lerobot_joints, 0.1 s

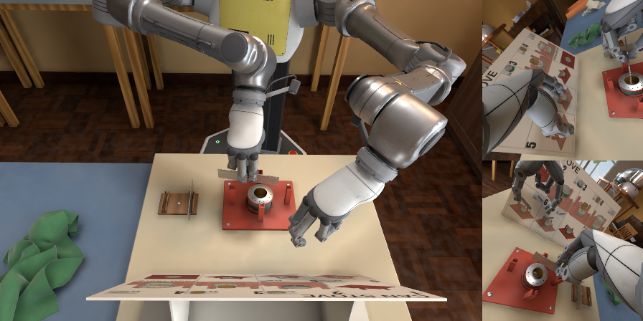R joints 103 27 -82 78 -113 74 -105, 677 99 114, 6 0 -100, 100 3 6, 0, tips 17 42 133, 25 56 135, 7 57 134, -11 47 60. L joints 74 53 -48 76 91 -71 -13, 789 250 135, 1 0 -100, -66 75 -1, 69, tips 12 -8 134, 26 -93 135, 7 -93 135, -11 -43 72. Torso joints 574. Camera 1151 177 667, -67 -13 -73, -21 98 2
{"right_j1.pos": 103.2, "right_j2.pos": 27.0, "right_j3.pos": -81.5, "right_j4.pos": 77.7, "right_j5.pos": -112.6, "right_j6.pos": 74.0, "right_j7.pos": -104.6, "right_grip.pos": 0, "right_thumb_x.pos": 17.2, "right_thumb_y.pos": 42.1, "right_thumb_z.pos": 133.3, "right_index_x.pos": 25.4, "right_index_y.pos": 55.8, "right_index_z.pos": 135.2, "right_middle_x.pos": 6.7, "right_middle_y.pos": 56.6, "right_middle_z.pos": 134.3, "right_ring_x.pos": -10.8, "right_ring_y.pos": 46.8, "right_ring_z.pos": 60.4, "left_j1.pos": 74.3, "left_j2.pos": 53.2, "left_j3.pos": -48.3, "left_j4.pos": 76.3, "left_j5.pos": 90.8, "left_j6.pos": -70.7, "left_j7.pos": -12.6, "left_grip.pos": 66, "left_thumb_x.pos": 11.7, "left_thumb_y.pos": -8.2, "left_thumb_z.pos": 133.9, "left_index_x.pos": 25.9, "left_index_y.pos": -93.3, "left_index_z.pos": 135.5, "left_middle_x.pos": 7.1, "left_middle_y.pos": -93.2, "left_middle_z.pos": 135.2, "left_ring_x.pos": -11.1, "left_ring_y.pos": -43.5, "left_ring_z.pos": 71.6, "t1.pos": 573.8}

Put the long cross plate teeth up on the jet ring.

{"right_j1.pos": 102.0, "right_j2.pos": 26.4, "right_j3.pos": -80.7, "right_j4.pos": 77.9, "right_j5.pos": -112.7, "right_j6.pos": 69.1, "right_j7.pos": -110.4, "right_grip.pos": 0, "right_thumb_x.pos": 16.2, "right_thumb_y.pos": 51.1, "right_thumb_z.pos": 130.3, "right_index_x.pos": 24.8, "right_index_y.pos": 51.0, "right_index_z.pos": 133.5, "right_middle_x.pos": 6.1, "right_middle_y.pos": 53.8, "right_middle_z.pos": 132.9, "right_ring_x.pos": -10.8, "right_ring_y.pos": 46.9, "right_ring_z.pos": 60.4, "left_j1.pos": 74.3, "left_j2.pos": 53.2, "left_j3.pos": -48.3, "left_j4.pos": 76.3, "left_j5.pos": 90.8, "left_j6.pos": -70.7, "left_j7.pos": -12.6, "left_grip.pos": 66, "left_thumb_x.pos": 11.9, "left_thumb_y.pos": -8.0, "left_thumb_z.pos": 133.9, "left_index_x.pos": 25.1, "left_index_y.pos": -93.3, "left_index_z.pos": 135.5, "left_middle_x.pos": 7.1, "left_middle_y.pos": -93.1, "left_middle_z.pos": 135.3, "left_ring_x.pos": -11.1, "left_ring_y.pos": -43.5, "left_ring_z.pos": 71.7, "t1.pos": 573.8}
